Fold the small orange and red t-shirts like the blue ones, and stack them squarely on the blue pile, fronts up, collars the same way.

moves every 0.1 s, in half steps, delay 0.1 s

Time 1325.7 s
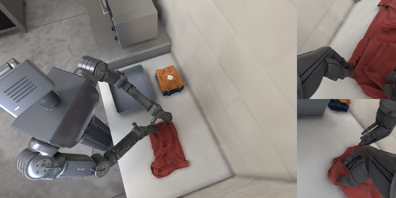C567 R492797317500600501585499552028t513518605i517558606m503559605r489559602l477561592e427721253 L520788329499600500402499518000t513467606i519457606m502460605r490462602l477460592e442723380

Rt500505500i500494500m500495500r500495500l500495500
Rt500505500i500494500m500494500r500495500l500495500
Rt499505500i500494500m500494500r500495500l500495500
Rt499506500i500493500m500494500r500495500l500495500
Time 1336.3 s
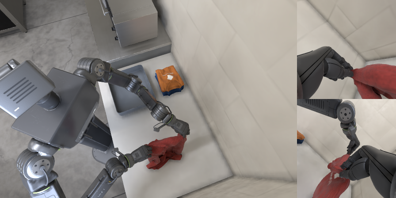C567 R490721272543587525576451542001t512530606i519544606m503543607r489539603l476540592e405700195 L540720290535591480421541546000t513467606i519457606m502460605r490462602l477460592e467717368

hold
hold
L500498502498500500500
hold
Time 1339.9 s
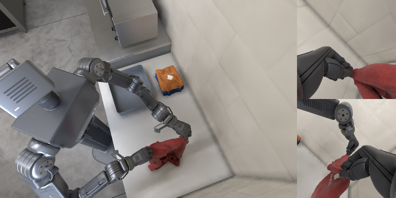C567 R491719271544586525575449542001t512530606i519544606m503543607r489539603l476540592e395716212 L540719289536591478422542547000t513467606i519457606m502460605r490462602l477460592e467717368

hold
hold
R500488490502500500500 L502488492502500499500
R505476479504500501500 L507476481
R511456464506500499500 L513456464505500497500
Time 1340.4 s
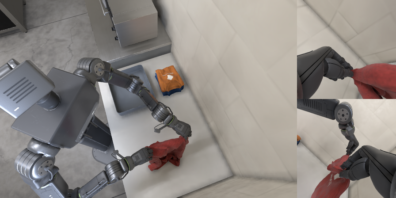C567 R491719271544586525575449542001t512530606i519544606m503543607r489539603l476540592e395716212 L540718289536591479422542547000t513467606i519457606m502460605r490462602l477460592e467717368

R516442450509500498500 L516442450507500496500
R518434443511500498500 L519432441510500494500e555470435
R522428437513500499500 L520428437510500494500
R522428437513500499500 L522424437508500494500
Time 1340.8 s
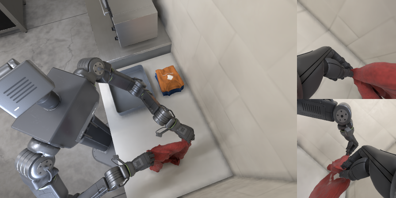C567 R494711264544585529575447540001t512530606i519544606m503543607r489539603l476540592e397712206 L543711282538591482423542548000t513467606i519457606m502460605r490462602l477460592e473714360

R521426439513500499500 L522426437508500494500
R519426439513500499500 L521426439508500494500e554448431
R519428441513500499500 L521428441510500494500e559436444
R517438449510500500500 L517436449e554436456
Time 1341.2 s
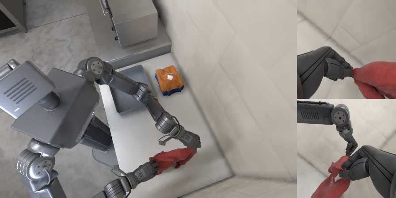C567 R497700255544583534575445536001t512530606i519544606m503543607r489539603l476540592e400704198 L546700272540590486424542550000t513467606i519457606m502460605r490462602l477460592e482708349

R514450460508500500500 L514448460505500495500e544442470
R508468477 L508466477e529462482
R502482490
L500492500
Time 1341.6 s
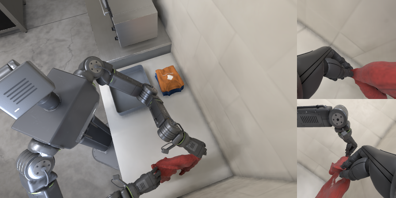C567 R500692247544581539575443533001t512530606i519544606m503543607r489539603l476540592e401699194 L549692265543590489425542551000t513467606i519457606m502460605r490462602l477460592e489699343

R498496501
hold
hold
hold
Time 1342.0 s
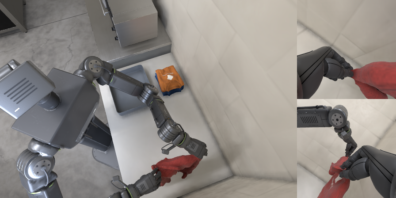C567 R500691247544581539575443533001t512530606i519544606m503543607r489539603l476540592e402698193 L549691264543590489425542551000t513467606i519457606m502460605r490462602l477460592e490698343

hold
hold
hold
hold
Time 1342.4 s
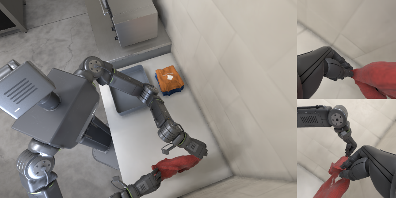C567 R500691247544581539575443533001t512530606i519544606m503543607r489539603l476540592e401698193 L549691264543590489425542551000t513467606i519457606m502460605r490462602l477460592e490698343

hold
hold
hold
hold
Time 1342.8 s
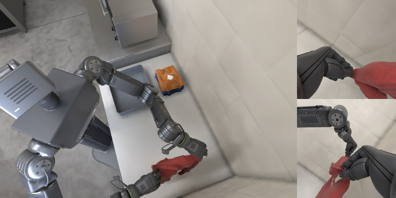C567 R500691247544581539575443533001t512530606i519544606m503543607r489539603l476540592e401698193 L549691264543590489425542551000t513467606i519457606m502460605r490462602l477460592e490698343

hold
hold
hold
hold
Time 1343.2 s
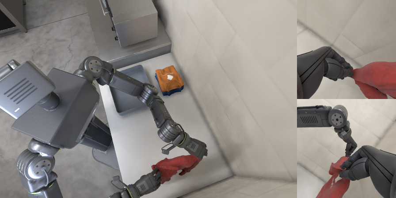C567 R500691247544581539575443533001t512530606i519544606m503543607r489539603l476540592e401698193 L549691264543590489425542551000t513467606i519457606m502460605r490462602l477460592e490698343

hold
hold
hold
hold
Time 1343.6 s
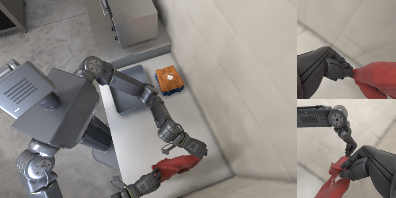C567 R500691247544581539575443533001t512530606i519544606m503543607r489539603l476540592e401698193 L549691264543590489425542551000t513467606i519457606m502460605r490462602l477460592e490698343

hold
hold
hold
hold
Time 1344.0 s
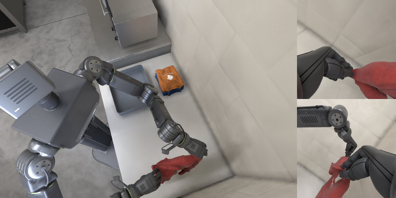C567 R500691247544581539575443533001t512530606i519544606m503543607r489539603l476540592e401698193 L549691264543590489425542551000t513467606i519457606m502460605r490462602l477460592e490698343

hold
R495510513 L495510513502500500500
R490522524 L492524523501500502500
R484542539500500502500 L487542538503500505500
R481554551 L484556550503500505500
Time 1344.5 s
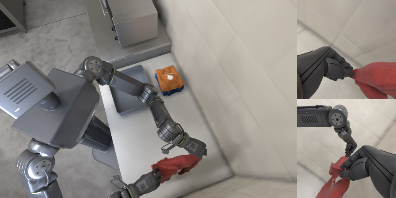C567 R500693248544581539575443533001t512530606i519544606m503543607r489539603l476540592e401699194 L549692265543590490425541552000t513467606i519457606m502460605r490462602l477460592e489699344

R480564557497500503500 L482566557504498507500
R479568559 L479570559504498507500
R477570558497500503500 L479572559504496507500
R477572558499500506500 L480572557507494506500
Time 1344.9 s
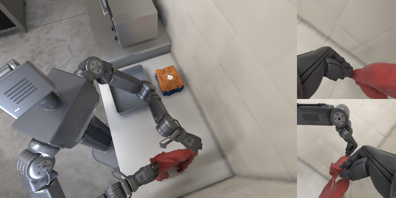C567 R497702255543582538576444533001t512530606i519544606m503543607r489539603l476540592e399705199 L546701273540591492423538552000t513467606i519457606m502460605r490462602l477460592e486704351

R477572558500498508500 L480574557507492506500
R480574557500498508500e484542550 L480574557507492506500
R480574557500498508500e484540550 L480574557507492506500
R480574557 L480574555507492506500
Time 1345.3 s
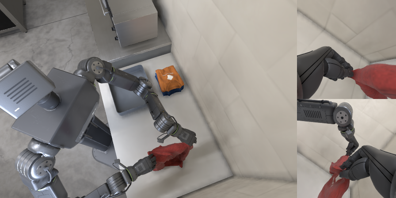C567 R494713264541583538577447534001t512530606i519544606m503543607r489539603l476540592e396711205 L543713282537593496420534550000t513467606i519457606m502460605r490462602l477460592e480709359

R477574558498500508500 L480574557507492506500
R477574558498500508500 L480574557507492506500
R477572558498498508500 L479572559509490506500e468512546
R479570559498498508500 L479570559509490506500
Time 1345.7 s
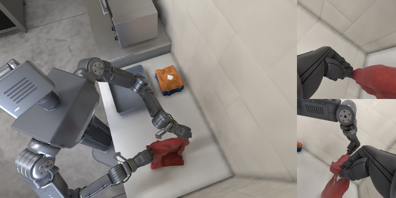C567 R491725273537585538579450534001t512530606i519544606m503543607r489539603l476540592e393717214 L540725290534594501417529548000t513467606i519457606m502460605r490462602l477460592e475712367

R479570561498498510500 L479570559506490508500
R479568561498498510500 L479570559506490508500
R477568560498498510500 L479570559506490508500
R477568560498498508500 L477568558506490508500
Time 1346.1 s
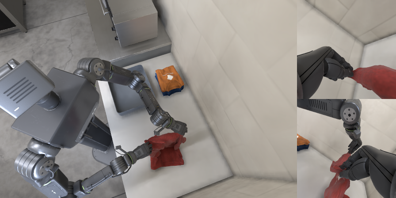C567 R488736282533587538581454536001t512530606i519543606m503543607r489539603l476540592e391721221 L537736299530595506414524544000t513467606i519457606m502460605r490462602l477460592e470714373

R477568560498498508500 L477568560508490508500
R477566562500498508500 L477568560508488508500
R476566564500498510500 L477568562508488508500
R476566566500498510500 L478568565506488508500
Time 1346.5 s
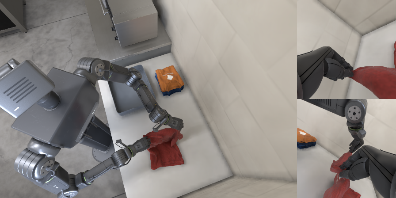C567 R485747292529588537583458537001t512530606i519543606m503543607r489539603l476540592e390725229 L534747309526596511411519541000t513467606i519457606m502460605r490462602l477460592e464715379

R476566564500498510500 L478566565507488506500
R476564564498498510500 L478564565507490506500e475496533
R476562564498498510500 L477562562507490506500
R476562564500498510500 L476562564508490508500
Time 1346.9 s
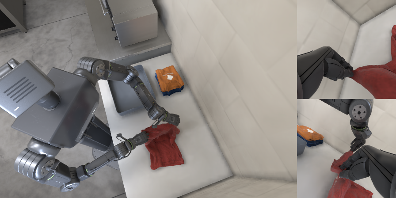C567 R482758302523590537585462538001t512530606i519543606m503543607r489539603l476540592e389727238 L531758319521596516408514535000t513467606i519457606m502460605r490462602l477460592e459715384

R475560568500498510500 L475562568508488508500
R473560569500498510500 L475558570509488506500
R472556571500498510500 L472556571509488506500
R472552573500498510500 L472552571509488506500
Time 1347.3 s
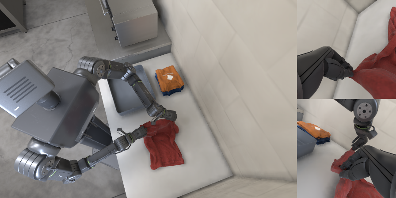C567 R478769314518591537586467539001t512530606i519543606m503543607r489539603l476540592e388728249 L527769331515596521405509530000t513467606i519457606m502460605r490462602l477460592e454714390

R471548575502498511500 L474548574507488506500
R471546577502498511500 L473546576509488506500
R471544577502498511500 L472544580509488506500
R471540577502498511500 L471540577509490506500
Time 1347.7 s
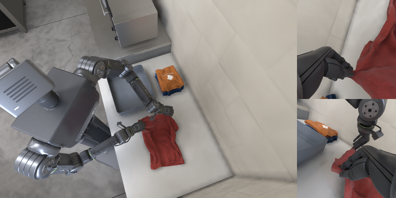C567 R474776324513592538587471540001t512530606i519543606m503543607r489539603l476540592e388729256 L523775341511596525403505525000t513467606i519457606m502460605r490462602l477460592e451714393

R473532568502498509500e515496541 L475532568507490506500
R479524552501498506500e519498523 L479524552
R486512532501498504500 L486512532503496503500
L492506515
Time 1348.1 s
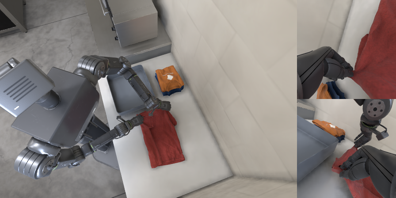C567 R470781336508592538588475540001t512530606i519543606m503543607r489539603l476540592e390728264 L519781353507595529402501520000t513467606i519457606m502460605r490462602l477460592e447712397

hold
hold
hold
hold
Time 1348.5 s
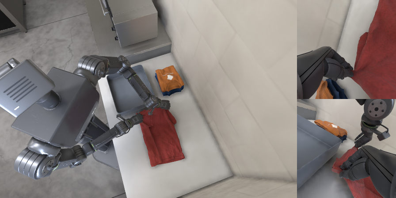C567 R469782338507592539588476541001t512530606i519543606m503543607r489539603l476540592e391728264 L518782354506595530402500519000t513467606i519457606m502460605r490462602l477460592e447711398

hold
Re506502491
Re524504471
Re545504451
Re561500437
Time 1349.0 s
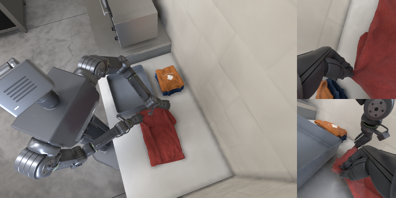C567 R469782338507592539588476541001t512530606i519543606m503543607r489539603l476540592e394728261 L518782355506595530402500519000t513467606i519457606m502460605r490462602l477460592e447711398

Re572496433
Re580490435
Re587486441
R497502497e589480448
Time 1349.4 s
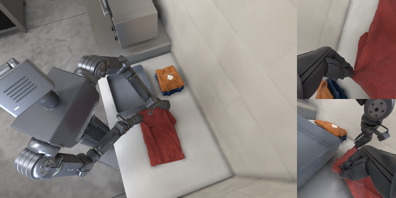C567 R469782338507592538588476541001t512530606i519543606m503543607r489539603l476540592e402728254 L518782354506595530402500519000t513467606i519457606m502460605r490462602l477460592e447711398

R494504499500498502500e571482464 L496502499
R492510498498498501500e546486480 L492508500498498500500
R492514500495498503500e528492496 L488516499
R489518502491496504500e519496505 L482522500496498501500
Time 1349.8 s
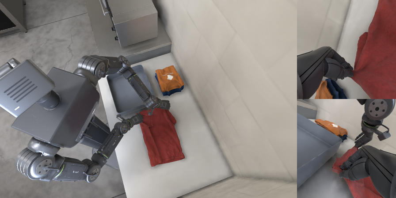C567 R469783338506592538588477542001t512530606i519543606m503543607r489539603l476540592e414725247 L518783354505595530402500518000t513467606i519457606m502460605r490462602l477460592e446711398

R491522502489496503500 L480528499494498501500
R494522501488494505500 L478530497492498500500
R498522501488494505500 L476530496492498500500
R501522504486494505500 L474528496491498502500
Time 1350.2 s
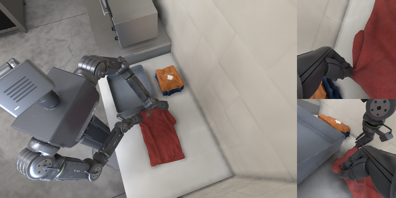C567 R468786338504594533587481545001t512530606i519543606m503543607r489539602l476540592e415725248 L515787354505596527402500518000t513467606i519457606m502460605r490462602l477460592e445712398

R508522508483496504500 L474528498491498502500e489502502
R515522508481496503500 L474526498489498502500
R522520512481496502500 L474526498489498502500
R524518512483496502500 L474524498489498502500
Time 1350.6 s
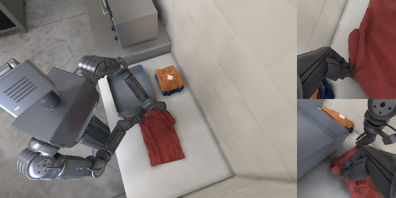C567 R469790339501597524587487548001t512530606i519543606m503543607r489539602l476540592e419724252 L512792354504597522401500516000t513467606i519457606m502460605r490462602l477460592e442713397

R524514512485496502500e538482536 L476518496
R520510509e536482529 L480514497494498501500
R513504505494498501500e528484519 L486508497
hold
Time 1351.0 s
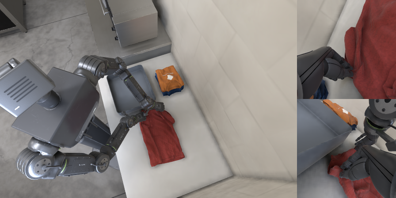C567 R473793340499599517586492551001t512530606i519543606m503543607r489539602l476540592e425722257 L508795353503598518401500516000t513467606i519457606m502460605r490462602l477460592e440714397

hold
hold
hold
L502498500
L505498503
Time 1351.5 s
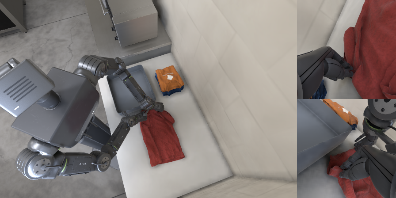C567 R474793340499599516586492551001t512530606i519543606m503543607r489539602l476540592e427720258 L508796353503598517401500515000t513467606i519457606m502460605r490462602l477460592e440714397

L511498505498500501500
L515498508
L517498508496500501500
L518498509
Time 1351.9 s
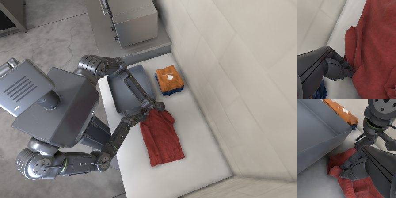C567 R474793340499599516586492551001t512530606i519543606m503543607r489539602l476540592e427720258 L510796354502599516401500515000t513467606i519457606m502460605r490462602l477460592e441713397

L515498508496500499500
L513498505
hold
hold
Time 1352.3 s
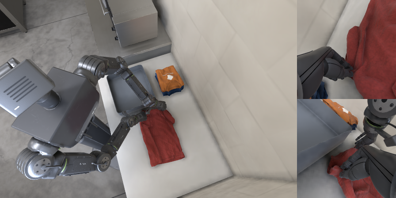C567 R474793340499599516586492551001t512530606i519543606m503543607r489539602l476540592e427720258 L512796355502599514401500515000t513467606i519457606m502460605r490462602l477460592e442713398

hold
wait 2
R498500500e516492500
Re533482498
Re548474497
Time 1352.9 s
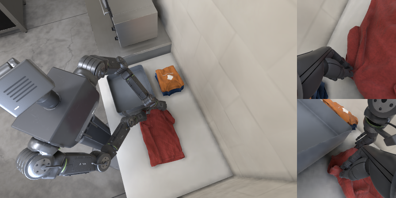C567 R474793340499599516586492551001t512530606i519543606m503543607r489539602l476540592e427720258 L513796355502599514401500515000t513467606i519457606m502460605r490462602l477460592e443713398

Re551472500 L498496500
R500498500500500502500 L498492500506498501500
R504496501499500504500e533478506 L500484500512496503500
R507492504499500506500e527482509 L500476500517492504500
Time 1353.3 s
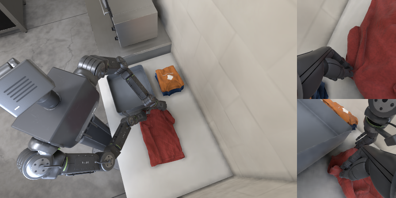C567 R474793341499599516586492551001t512529606i519543606m503543607r489539602l476540592e435716258 L513795356502599516401499515000t513467606i519457606m502460605r490462602l477460592e443713398

R509490506499498506500e524482510 L502470500524490504500
R511490507501498506500e522484512 L502466500526488504500
R511490507500498508500 L504464499528488505500
R511490507 L502464499528488505500
